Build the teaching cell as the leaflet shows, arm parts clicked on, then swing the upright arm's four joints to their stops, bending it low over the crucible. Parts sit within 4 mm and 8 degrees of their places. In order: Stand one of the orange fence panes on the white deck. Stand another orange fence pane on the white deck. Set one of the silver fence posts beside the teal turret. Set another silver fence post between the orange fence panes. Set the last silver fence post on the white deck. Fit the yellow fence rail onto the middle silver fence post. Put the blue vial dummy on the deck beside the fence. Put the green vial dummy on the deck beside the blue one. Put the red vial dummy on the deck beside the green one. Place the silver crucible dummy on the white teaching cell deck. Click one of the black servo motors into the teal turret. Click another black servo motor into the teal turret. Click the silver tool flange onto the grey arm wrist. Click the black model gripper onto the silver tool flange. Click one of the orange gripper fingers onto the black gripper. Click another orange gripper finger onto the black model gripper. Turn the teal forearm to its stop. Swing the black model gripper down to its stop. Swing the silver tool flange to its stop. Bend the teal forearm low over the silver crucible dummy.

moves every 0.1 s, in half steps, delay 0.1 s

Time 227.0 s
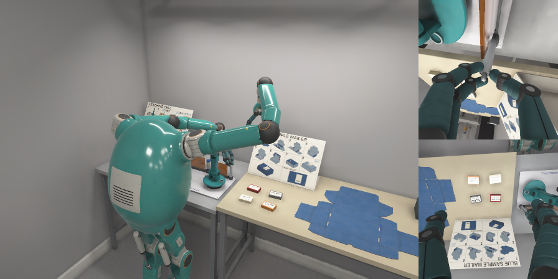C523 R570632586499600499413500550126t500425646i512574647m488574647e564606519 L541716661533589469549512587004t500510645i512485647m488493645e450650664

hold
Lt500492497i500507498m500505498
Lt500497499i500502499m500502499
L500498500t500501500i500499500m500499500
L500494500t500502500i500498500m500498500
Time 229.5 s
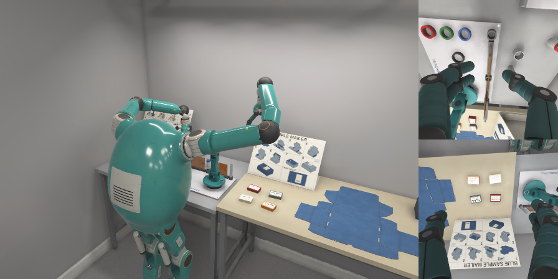C523 R570632586499600499413500550126t500425646i512574647m488574647e564606519 L470701699512599489549503587043t500531645i512471647m488471647e391629691

L410498551507502508500
L408502550507502508500
L407502552508500509500
L410500551508500509500
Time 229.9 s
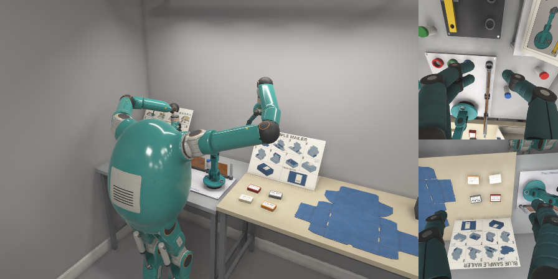C523 R570633586499600499413500550126t500425646i512574647m488574647e564606519 L449701710506600494550502587043t500531645i512471647m488471647e378626689

L416504546507500508500
L428510540508500506500
L446518531506502505500
L462524523505502504500
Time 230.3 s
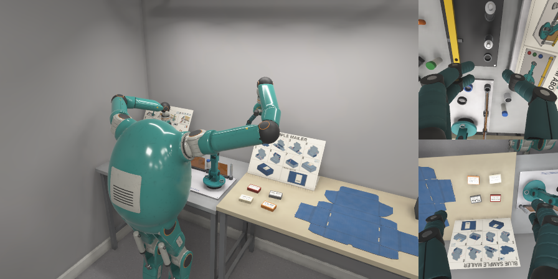C523 R570633586499600499413500550126t500425646i512574647m488574647e564606519 L431702720501600500550500587043t500531645i512471647m488471647e367625686

L477528513
L491528505
L497518500
L501506498
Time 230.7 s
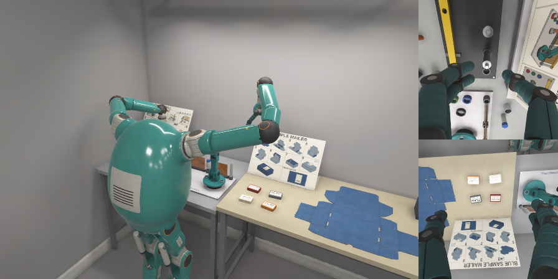C523 R570633586499600499413500550126t500425646i512574647m488574647e564606519 L425709723499600502550499586043t500531645i512471647m488471647e365628686

hold
hold
L500500500
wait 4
L500514503499498502500t500496500i500506500m500505500e508500503
